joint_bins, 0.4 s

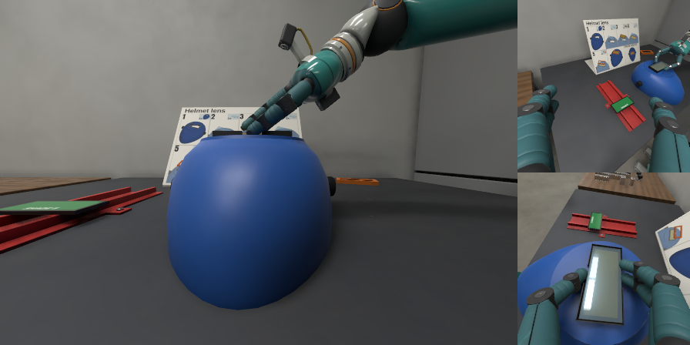R joints 118 86 -78 124 -54 39 -127, 457 -56 132, 14 77 -63, 99 -6 14, 46, tips 0 -32 146, 12 30 146, -12 32 147. L joints 17 77 65 109 -62 86 -105, 417 403 264, 65 -62 -45, -68 -73 2, 126, tips 0 75 145, 12 -74 147, -12 -74 147. Torso joints 379. Base. Head -10 5. Camera 185 -15 87, 98 -17 -9, -17 -99 0

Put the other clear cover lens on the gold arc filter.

128 128 128 128 128 128 128 110 128 122 128 128 131 128 128 131 128 128 128 128 128 128 128 128 255 128 128 128 128 128 128 128 128 128 128 128 128 128 128 128
